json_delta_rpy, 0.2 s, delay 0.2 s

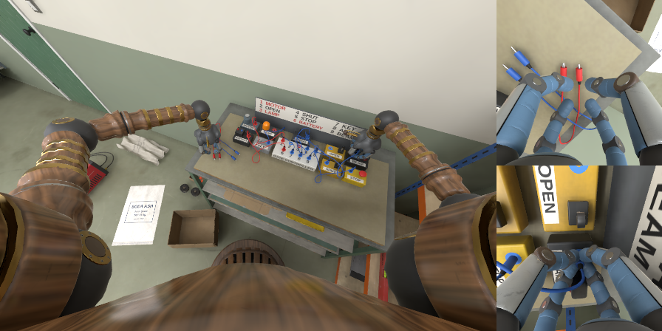R 659 -604 86, 7 -8 -99, 36 -93 10, 6, tips 0 -11 178, 12 0 179, 1 15 180, -14 0 179. L 682 204 102, 0 1 -100, -83 56 0, 34, tips 0 26 179, 26 0 179, 0 -27 179, -27 0 179. Base. Head 0 60. Camera 104 -2 919, 50 0 -87, 0 -100 0

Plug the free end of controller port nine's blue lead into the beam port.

{"right": {"position": {"x": -0.5, "y": 0.1, "z": -1.5}, "grip": 0.00, "thumb": {"thumb_x": 0.0, "thumb_y": -23.8, "thumb_z": 17.8}, "index": {"index_x": 34.2, "index_y": -0.4, "index_z": 29.6}, "middle": {"middle_x": 0.7, "middle_y": 36.6, "middle_z": 31.5}, "ring": {"ring_x": -35.3, "ring_y": -0.4, "ring_z": 30.2}}, "left": {"position": {"x": 4.6, "y": -22.4, "z": -1.6}, "rotation": {"roll": -0.5, "pitch": 0.2, "yaw": -4.0}}}
